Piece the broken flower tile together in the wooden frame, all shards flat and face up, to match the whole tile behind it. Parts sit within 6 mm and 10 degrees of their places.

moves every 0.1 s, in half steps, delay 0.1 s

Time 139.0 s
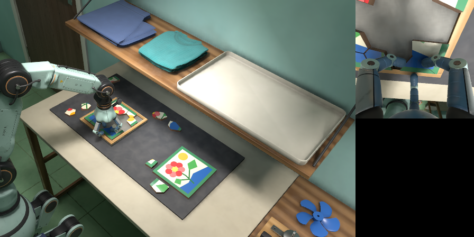C544 R447785524501600501542500409039t500470633i523512632m476512633e383684479

R495484505
R492490510500494500500
R490498515500488500500m500501500
R481500528500482500500
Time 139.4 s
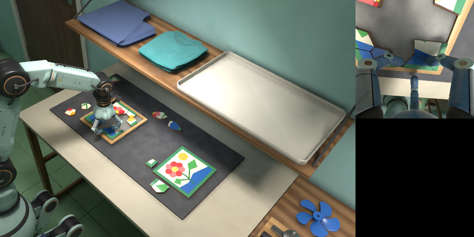C544 R446783525501600501544500410049t500467633i528516633m472516633e382683478

R470500542500476500500
R461500552500470500500
R454500560500464500500
R450500568500460500500
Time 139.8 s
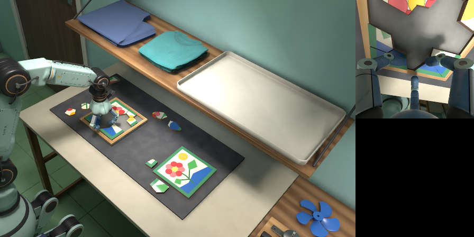C544 R440783534501600500559500419049t500467633i528516633m472516633e381684480

R449500570500458500500
R449500570501460502500
R447500571501460502500
R450500568501462502500
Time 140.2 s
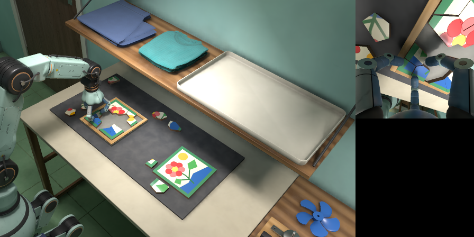C544 R428782549501600500581499441049t500467633i528516633m472516633e381685484

R455502562500464500500
R461500554502468499500
R469500544502474501500
R481500528501484502500
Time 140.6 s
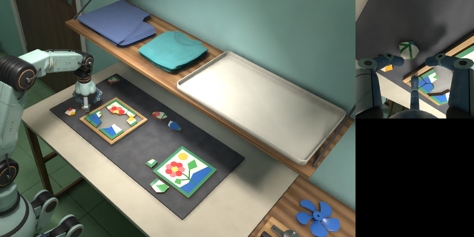C544 R418783563501600500594499465049t500467633i528516633m472516633e381688491

R488502516501492502500
hold
hold
hold
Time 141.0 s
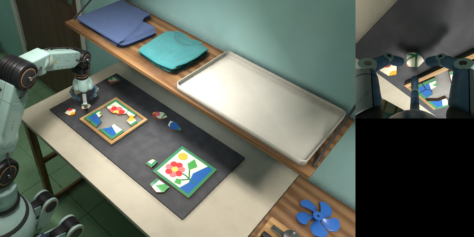C544 R415783567500600500596500473049t500467633i528516633m472516633e381689493

hold
hold
R498508501500498500500
R498516501
R498522501
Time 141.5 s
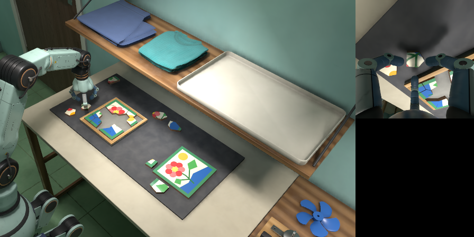C544 R415783567500600500596500473049t500467633i528516633m472516633e381689493

R500524500
R500524500
R501520502
R501514502
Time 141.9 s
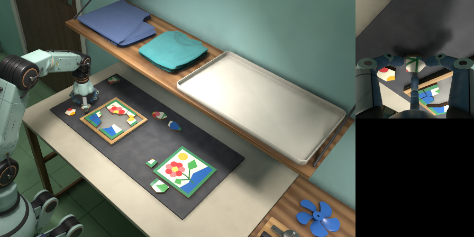C544 R415788567500600500596500474049t500467633i528516633m472516633e382690495

R500510500
hold
hold
hold
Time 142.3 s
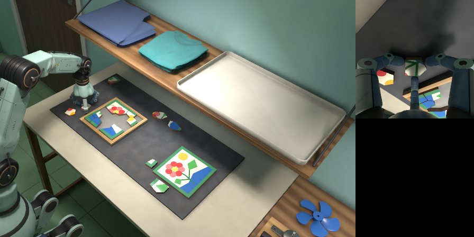C544 R415791567500600500596500474049t500467633i528516633m472516633e382691496

Rt500505500i495497500m505497500
hold
Rm504498500
Ri496498500m505497500
Rt500504499i497499499m503498499
Rt500507497i493496496m507496496
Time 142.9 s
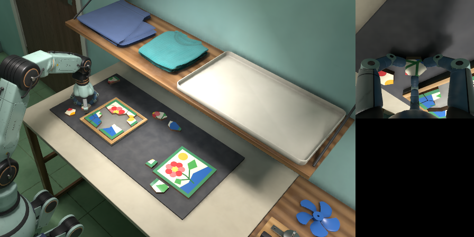C544 R415791567500600500596500474041t500472633i524514633m476514633e382691495

Rt500510495i489494493m511494493
Rt500510495i489493493
R500498500
R500496500
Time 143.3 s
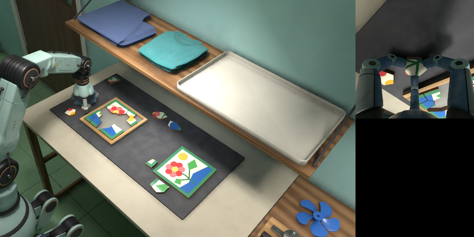C544 R415791567500600500596500474038t500473633i523514632m477513632e382691495

R502492499i490493495
R502488499
R500482500
R498476501
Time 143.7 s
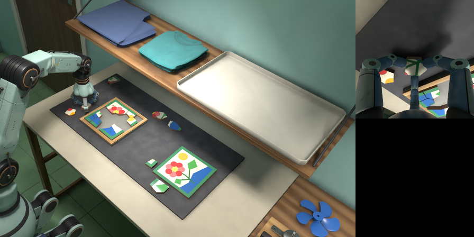C544 R415789567500600500596500474038t500473633i523514632m477513632e382690495

R502474499
R505476496
R505484496500494500500
R501492498500484500500
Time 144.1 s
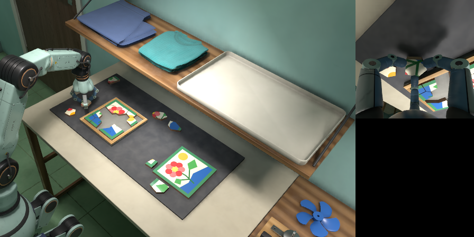C544 R416784567500600500596500474038t500473633i523514632m477513632e381689493

R505498495500470500500
R512500490500456500500
R517500487500444500500
R520500484500430500500
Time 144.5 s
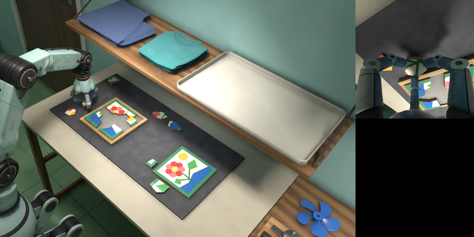C544 R417783566500600501600500495038t500473633i523514632m477513632e382689492

R522500481500422500500
R523500479500420500500
R525500479500416500500
R528500480500414500500
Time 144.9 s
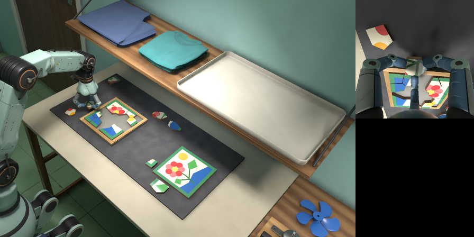C544 R422783562500600501587499549038t500473633i523514632m477513632e382688490

R526500480500416500500
R526500480500416500500
R525498479500414500500
R523498479498416501500
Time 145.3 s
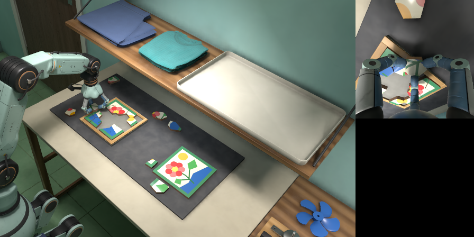C544 R428783557500600501540499592038t500473633i523514632m477513632e383688489

R523500479499414498500
R526500480499414498500
R526500480500414500500
R526500480500416500500
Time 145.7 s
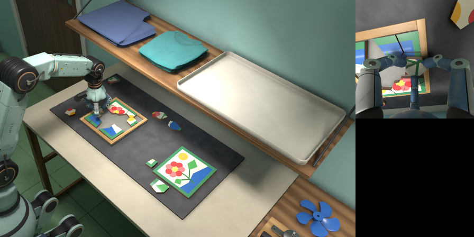C544 R433783552501600501477499597038t500473633i523514632m477513632e384688488

R525500479500418500500t500510494i491493495m511496495
R523500479500420500500
R520500484500428500500
R517500487499440498500
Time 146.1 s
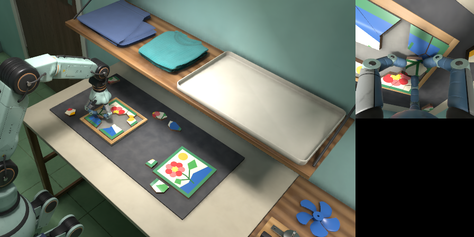C544 R438783548500600501425500566038t500473633i524514632m477514632e385688487

R514500490499456498500
R509500493500474500500
R503500497500488500500
Rt500507496i494495497m507497497
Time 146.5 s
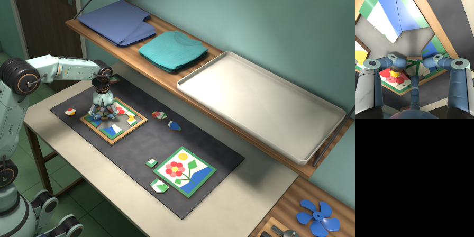C544 R441783546500600501407500537038t500473633i524514632m477514632e386688486

R500498500500498500500
R500500500
Ri493495497
hold
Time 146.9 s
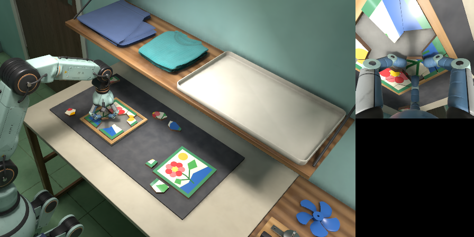C544 R442783546500600501406500534038t500473633i524514632m477514632e386688486

hold
R501506498500498500500
R503512497500496500500
R504514499
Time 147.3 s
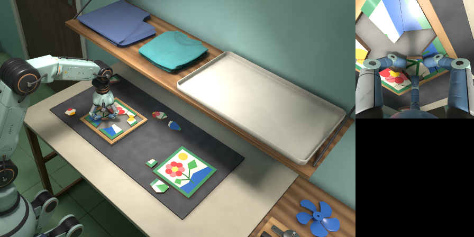C544 R442783545501600501406500534038t500474633i524514632m478514632e386688486

R502514499500498500500
R498508499
R494504500
hold
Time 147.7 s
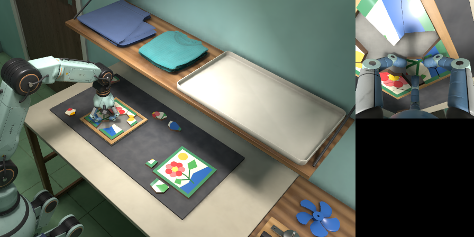C544 R442786545500600501405500532038t500474633i524514632m478514632e387688487

hold
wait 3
Rt500504498i496497499m503498499
R500498500t500501500i499500500m501500500
Rt500498500i502501500m498501500
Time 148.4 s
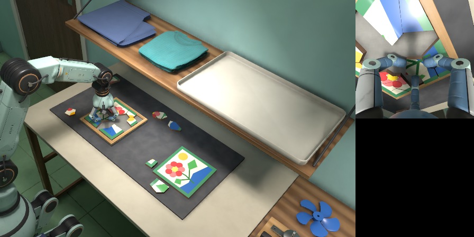C544 R441786545500600501405500532038t500473633i524514632m477514633e387688487

R502498499t500495500i504502501m497502500
R502492499t500492502i506503504m494503502
R500488500t500494502i504502503m494503503
R501486498
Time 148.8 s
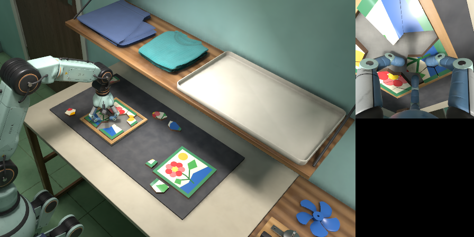C544 R442785545500600501405500532049t500467634i529516635m473516634e387688487

R505488495m498500501
R508492492500506500500
R513496486500514500500
R524500475500524500500
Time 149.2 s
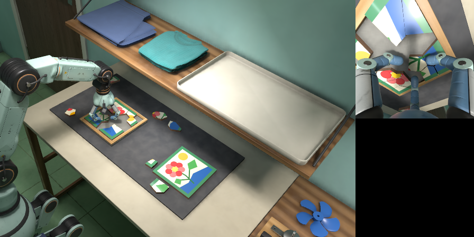C544 R443783544501600501406500535053t500466635i530517636m470517635e386687486

R538502465500534500500
R550500457500540500500
R560500454498546501500
R573500455498550501500
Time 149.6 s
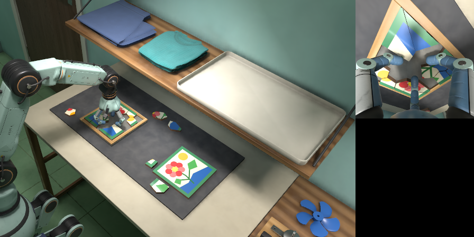C544 R452782535500600501419500558053t500466635i530517636m470517635e388688484

R582500461500548500500
R590500467500546500500
R594502472499544498500
R597502475499540498500
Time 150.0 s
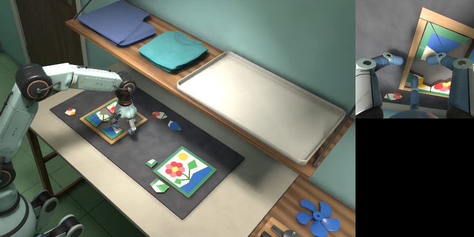C544 R470782527500600501445499583053t500466635i530517636m470517635e397692485

R599502477500538500500
R600510479500536500500
R597516482499532498500
R596514480499532498500
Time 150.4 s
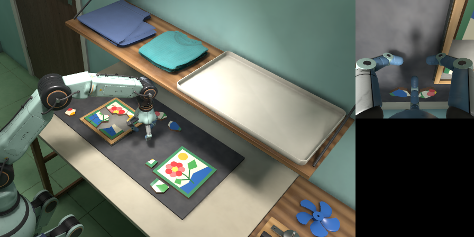C544 R492784522499600501470499596053t500466635i530517636m470517635e412703487

R592508479499528498500
R581504480499524498500
R562502485499518498500
R540500489501512498500
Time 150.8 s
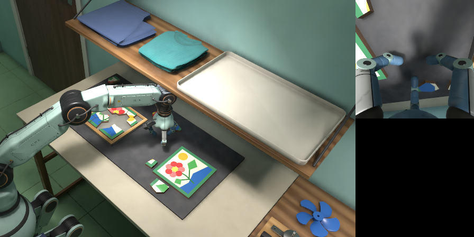C544 R510785517500600500490500600053t500466635i530517636m470517635e427720487

R521500494502506499500
R510500497500504500500
hold
hold
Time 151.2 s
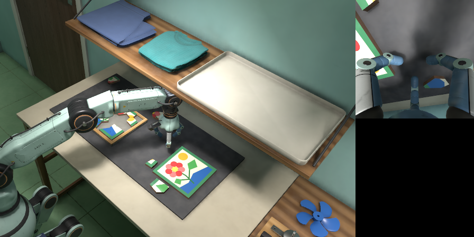C544 R514785516500600501495499600053t500466635i530517636m470517635e433728486

hold
B504502500
B515507500
B529515500
B539521500
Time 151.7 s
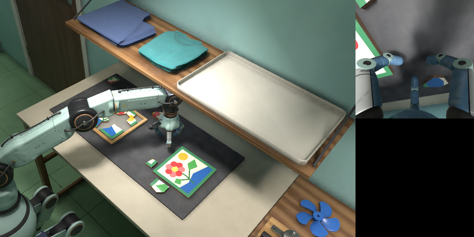C544 R515785518500600501495499600053t500466635i530517636m470517635e434728488

B542523500
B538521500
B527515500
B513507500
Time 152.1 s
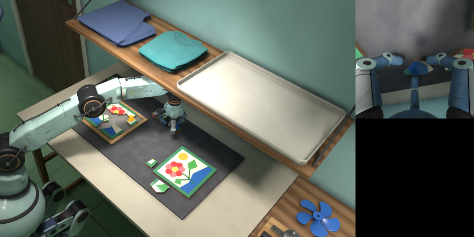C544 R519786538500600500495500600053t500466635i530517636m470517635e438728507

hold
hold
hold
hold
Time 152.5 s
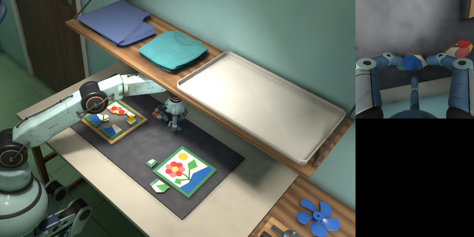C544 R520785541500600501495499600053t500466635i530517636m470517635e439728511

hold
R499508498
R498516499
R498520499
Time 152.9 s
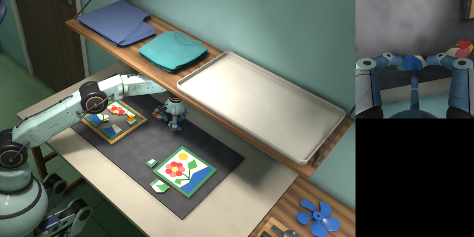C544 R520786541500600501495499600053t500466635i530517636m470517635e438727511

R500520500
R500516500
R500510500
hold
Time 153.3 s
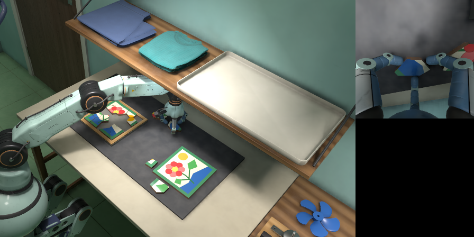C544 R520790541500600501495499600053t500466635i530517636m470517635e438727511

hold
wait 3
R499500498
hold
hold
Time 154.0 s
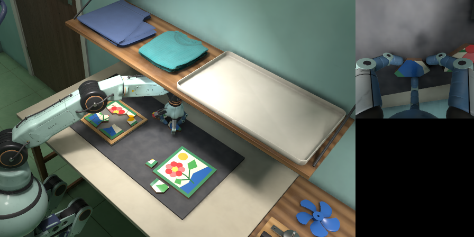C544 R520790541500600501495499600053t500466635i530517636m470517635e438727511

hold
Rt500506498i496498497m505498497
hold
Ri496498497m504498498
Rt500497501i497498499m499500500
hold
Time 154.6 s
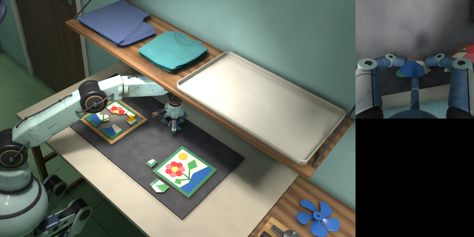C544 R520790541500600501495499600045t500470633i527515633m473516633e438727511

Rt500501500i496498498m505497497
Rt500506498i492496496m510494495
Rt500509497i489494494m513492493
Rt500507497
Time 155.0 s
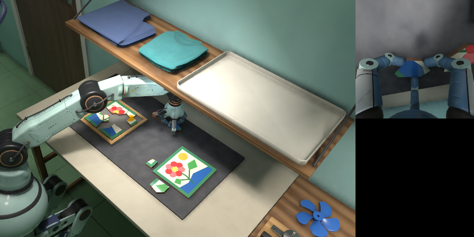C544 R520790541500600501495499600044t500469634i525514632m474515632e438727511

Rm511494495
R498498501
R498494501
R500490500
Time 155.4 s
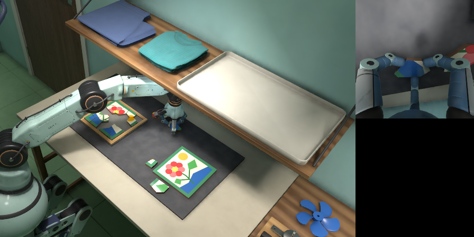C544 R520790541500600501495499600042t500469634i524513632m475514632e438726511

R500486500
R500482500
R499478498
R499482498
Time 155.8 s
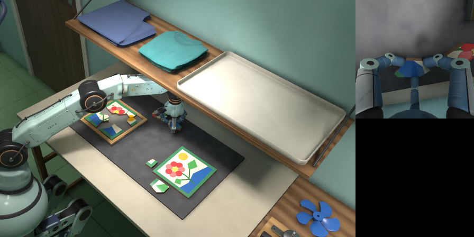C544 R520787541500600501495499600042t500469634i524513632m475514632e438726511

hold
hold
hold
B495499500
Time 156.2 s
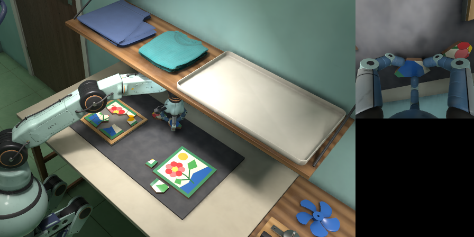C544 R520785541500600501495499600042t500469634i524513632m475514632e438726511

B483496500
B469493500
B458491499
B455491499
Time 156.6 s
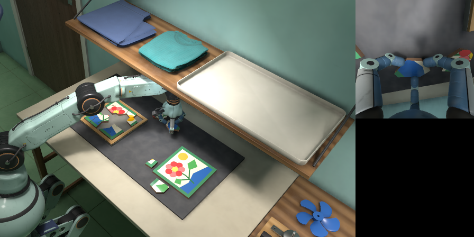C544 R516785535500600500495500600042t500469634i524513632m475514632e435726505

B462493500
B476495500
hold
hold
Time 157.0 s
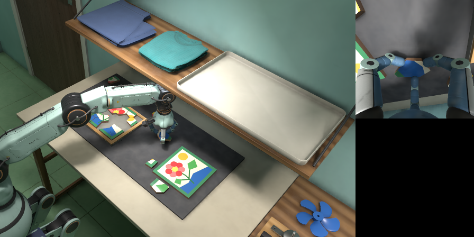C544 R508785520500600501495499600042t500469634i524513632m475514632e426726490

hold
hold
hold
hold
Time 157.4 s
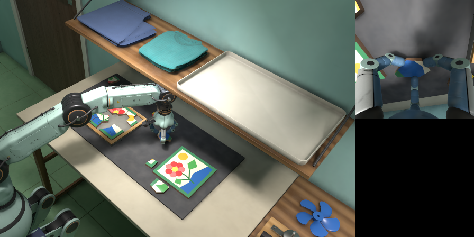C544 R508785520500600501495499600042t500469634i524513632m475514632e427726491

R488500501500506500500
R474500503500512500500
R460498505500520500500
R445496505500526500500
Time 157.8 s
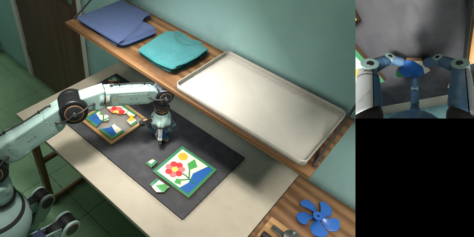C544 R505785521500600501502499600042t500469634i524513632m475514632e424722491

R431490507500534500500
R421484505500540500500
R416486505498544501500
R414490505498546501500
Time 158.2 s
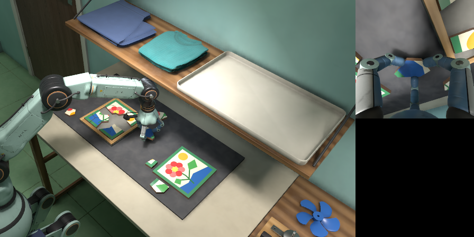C544 R489783522501600501528499596042t500469634i524513632m475514632e411706490

R414496505501550502500
R416498505501552502500
R421498505499554502500
R422498509499556502500
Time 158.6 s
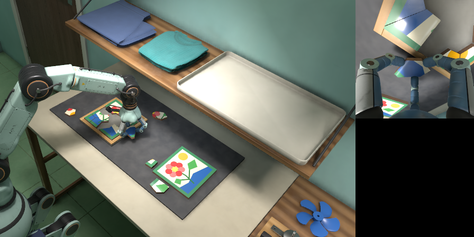C544 R471783523501600501563499578042t500469634i524513632m475514632e397694488

R430500511500558500500
R435500514500562500500
R437498520499566502500
R446498523499566502500
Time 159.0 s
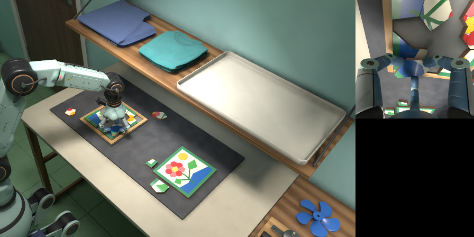C544 R455783526501600501591499542042t500469634i524513632m475514632e386688486

R456500527501568502500
R462500529500564500500
R472500526500554500500
R479500522501544502500
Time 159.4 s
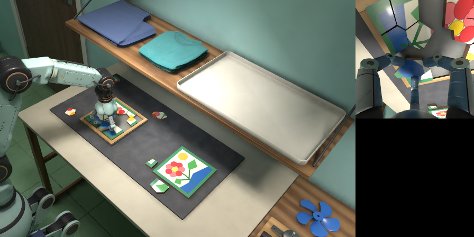C544 R446783532501600500600499495042t500469634i524513632m475514632e381686486

R485500514501530502500
R492500508500518500500
hold
Rt500507497i490497495m510494496
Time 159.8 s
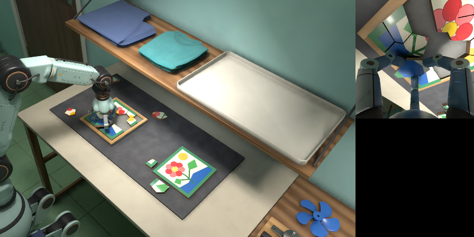C544 R443783535500600500597500475042t500469634i524513632m475514632e380686486

hold
hold
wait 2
R501500502
hold
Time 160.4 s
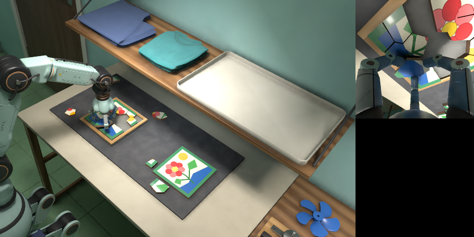C544 R443783535500600500597500475042t500470634i524513632m475515632e380686486

hold
hold
R505502503
R509506504500502500500
R507506502
